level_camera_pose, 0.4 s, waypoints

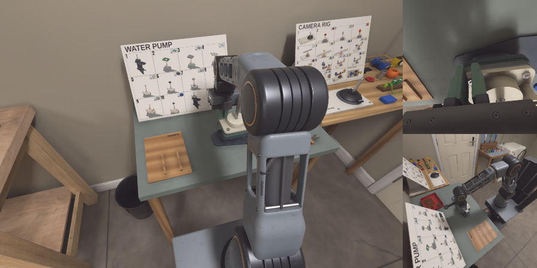R 75 494 538, -1 100 0, 96 1 28, 9. Base. Head -14 49. Camera 590, 0 75 66, 100 0 0
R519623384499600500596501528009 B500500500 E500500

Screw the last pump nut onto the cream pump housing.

R519623384500600500596500528024
